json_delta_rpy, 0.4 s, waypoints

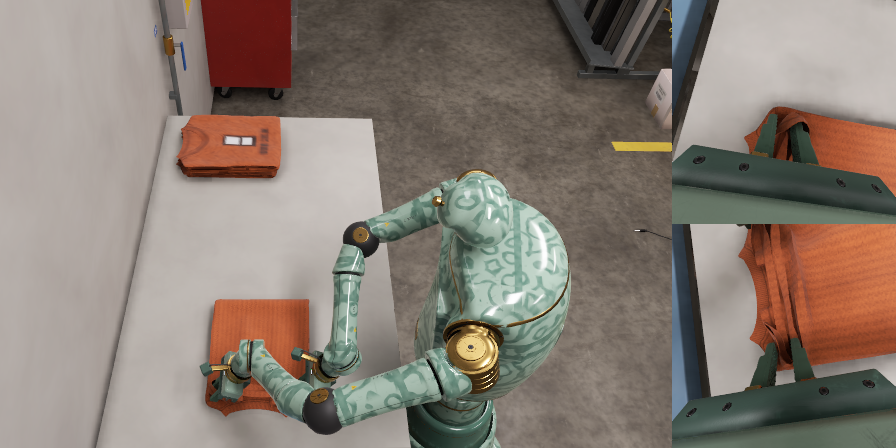R 430 175 38, 50 9 -86, 19 -98 0, 20. L 638 217 34, 48 9 -87, 20 -98 0, 20. Base. Camera 283 940 1563, 7 -66 -75, -99 -16 5

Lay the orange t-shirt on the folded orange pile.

{"right": {"position": {"x": -1.7, "y": 9.0, "z": 8.3}, "rotation": {"roll": 1.4, "pitch": 0.4, "yaw": 0.0}}, "left": {"position": {"x": -2.6, "y": 10.2, "z": 9.4}, "rotation": {"roll": 0.9, "pitch": 0.7, "yaw": 0.0}}, "base": {"forward": 0.0, "left": 0.1, "turn_left": 0.0}}
